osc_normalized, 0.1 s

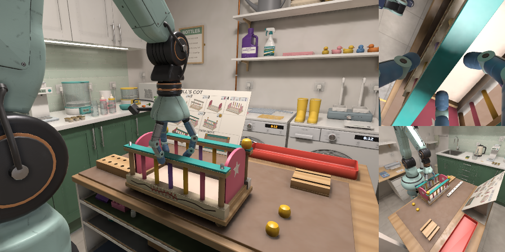R 320 -2 151, 0 0 -100, 100 -1 0, 57, tips 0 -37 147, 32 18 147, -32 18 146. Base. Camera -90 -329 354, 81 54 -24, 55 -84 -1

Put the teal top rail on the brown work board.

[0.000, 0.000, 0.000, 0.000, 0.000, 0.000, 0.23, 0.000, 0.018, 0.000, -0.019, -0.009, 0.001, 0.013, -0.010, 0.000, 0.000, 0.000, 0.000]
